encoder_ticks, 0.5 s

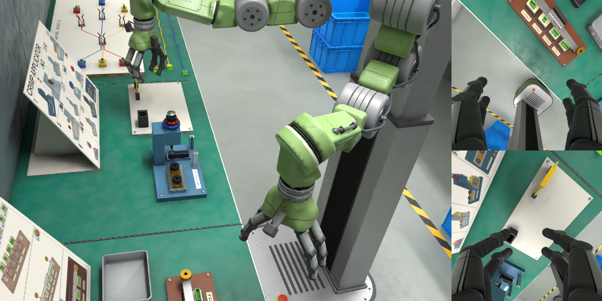R joints 14 0 70 33 134 130 -93, 543 -307 954, 0 1 -100, -84 -54 0, 52, tips 19 -34 147, 18 34 147, -18 34 147, -18 -34 147. L joints 41 -19 81 52 117 151 -153, 386 461 997, 0 0 -100, 65 -76 0, 126, tips 18 74 147, 18 -74 147, -18 -74 147, -18 74 147. Torso joints 780. Base. Camera 682 970 1681, -24 -74 -62, -96 26 7
2203,2047,2840,2429,3568,3526,988,52,19,-34,147,18,34,147,-18,34,147,-18,-34,147,2513,1827,2971,2640,3382,3766,307,126,18,74,147,18,-74,147,-18,-74,147,-18,74,147,780,0,0,2048

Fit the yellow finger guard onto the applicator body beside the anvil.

2322,2173,2786,2264,3650,3374,424,52,19,-34,147,18,33,147,-18,34,147,-18,-34,147,2513,1832,2952,2655,3382,3767,306,126,18,74,147,18,-74,147,-18,-74,147,-18,74,147,784,0,0,2048
